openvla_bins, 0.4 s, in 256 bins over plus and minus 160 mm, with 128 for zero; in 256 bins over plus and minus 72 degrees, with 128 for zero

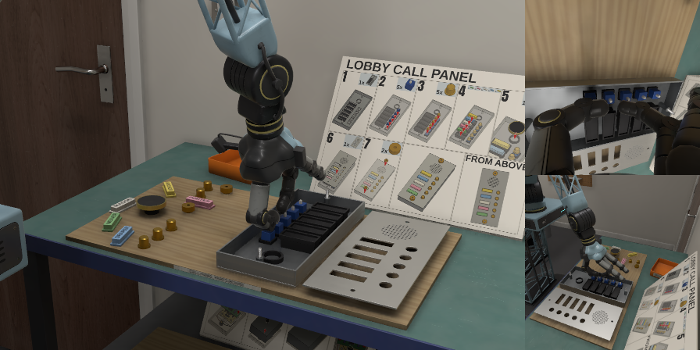R 26 72 1258, 12 82 56, 44 -55 71, 14, tips 0 -18 155, 30 124 157, 0 19 160, -30 125 157. Camera 557, 1 -94 -35

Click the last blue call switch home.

126 120 125 128 130 128 36 128 126 129 128 128 128 128 128 128 128 128 128
